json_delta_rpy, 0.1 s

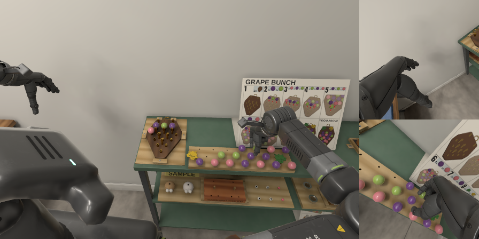R 487 -427 78, -24 -2 -97, 97 6 -24, 22, tips 15 21 124, 15 73 126, 7 43 74, -10 40 66, -21 39 60. L 466 331 290, 0 0 -100, -100 0 0, 96, tips 15 12 123, 21 -106 124, 4 -106 125, -13 -107 122, -28 -104 102. Base. Camera -26 -205 714, 71 10 -70, 11 -99 -2

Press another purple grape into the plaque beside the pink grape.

{"right": {"position": {"x": -0.1, "y": 0.1, "z": -10.9}}, "left": {"position": {"x": -0.4, "y": 0.1, "z": 0.1}}}
